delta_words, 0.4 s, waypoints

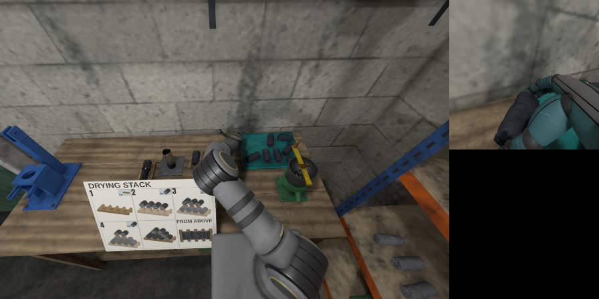R 37 666 642, -37 80 47, 73 -6 68, 80, tips 10 -7 103, 19 86 103, 4 86 104. Base. Head -3 50. Camera 761, 0 77 64, 100 0 0

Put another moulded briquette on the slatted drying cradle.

R left 95 down 4 near 63 tipnear 4 ccw 29 tipright 4 close 15t498514501i499482502m500482499 B500500500 E500500
